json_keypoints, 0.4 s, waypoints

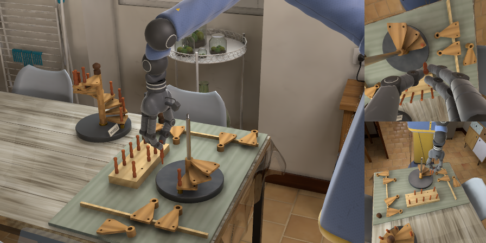R 735 74 965, 1 -1 -100, 7 100 -1, 1, tips 0 -13 176, 15 14 179, -15 8 177. Base. Camera -166 1087 1735, 55 -69 -46, -79 -61 -3
{"arm": {"points": [733.7, 75.1, 1084.7, 734.5, 63.6, 964.8, 736.0, 85.0, 964.7], "thumb": [0.0, -12.6, 176.3], "index": [15.2, 14.1, 178.5], "middle": [-15.2, 8.4, 177.3]}, "base": [0.0, 0.0, 0.000]}

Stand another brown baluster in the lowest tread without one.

{"arm": {"points": [649.4, 46.4, 1089.7, 651.0, 35.9, 969.8, 648.2, 56.6, 969.7], "thumb": [0.0, -8.9, 174.8], "index": [15.2, 10.0, 177.5], "middle": [-15.2, 9.5, 178.1]}}
